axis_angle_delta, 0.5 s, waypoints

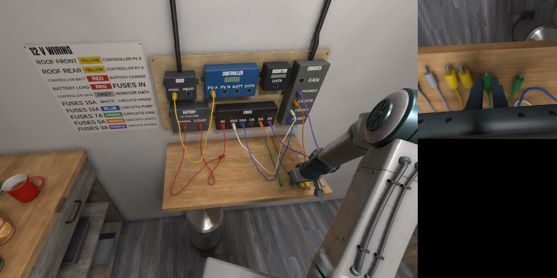R 552 -70 880, 25 10 -96, -39 92 0, 13. Base. Head 15 43. Camera 4 171 1577, 71 18 -68, 25 -97 0

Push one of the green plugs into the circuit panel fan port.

position: 3.5 -2.4 1.8; rotation: -0.08 0.07 0.99 34.1; gripper: 1.2
base: 0.0 0.0 0.0
